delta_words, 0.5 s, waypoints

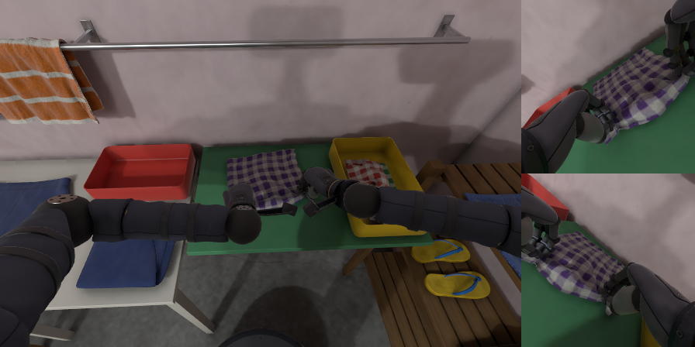R 125 563 398, -17 96 21, -32 -26 91, 0, tips 15 44 122, 22 55 126, 4 53 125, -12 49 122, -27 51 109. L -36 582 364, 3 97 22, 21 21 -95, 0, tips 16 -45 121, 21 -58 125, 4 -57 123, -13 -55 121, -28 -57 110. Base. Head 0 50. Camera 1417, 0 77 64, 100 0 0

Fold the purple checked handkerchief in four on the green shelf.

R right 0 open 1t501510496i498490496m501497498r500500500l500500500 L up 15 away 1t501490496i500511496m500503499r500501500l500501500 B500500500 E501500
